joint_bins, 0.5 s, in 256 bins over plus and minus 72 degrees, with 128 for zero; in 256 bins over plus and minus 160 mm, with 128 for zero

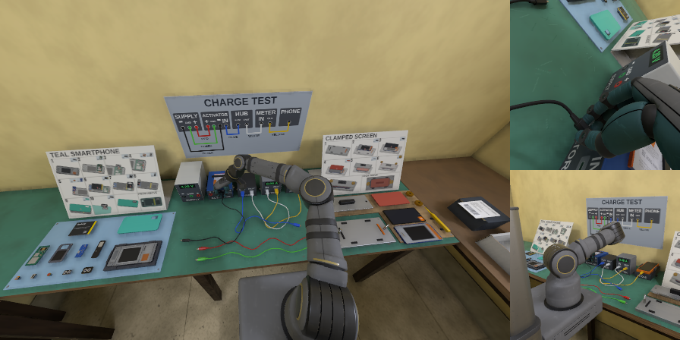R joints -159 -74 -109 74 -39 51 -58, 529 251 47, 4 0 -100, -2 100 0, 6, tips 16 31 104, 19 50 105, 5 49 105. Torso joints 513. Base. Head -6 44. Camera 20 151 690, 72 -7 -69, -10 -99 0

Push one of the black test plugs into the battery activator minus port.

129 129 128 131 128 126 129 0 129 110 138 129 138 132 128 135 131 128 128 128 128 128 128
